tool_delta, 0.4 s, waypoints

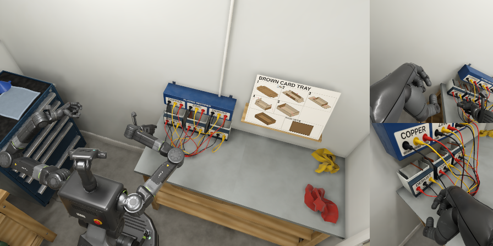R -254 1453 1030, -18 79 59, 98 12 14, 10, tips 17 29 106, 18 65 108, 7 43 74, -10 40 66, -22 39 59. L -607 1231 986, 91 42 2, 2 0 -100, 10, tips 18 -29 107, 18 -64 108, 6 -43 74, -10 -41 65, -22 -39 59. Base. Camera 1602, -1 81 59, 100 1 0

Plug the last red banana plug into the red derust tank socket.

R473453413525505470501t500500500i499500500m500500500r500500499l500500499 L500500500500500500501t500500500i500500500m500500500r500500500l500501500 B500500500
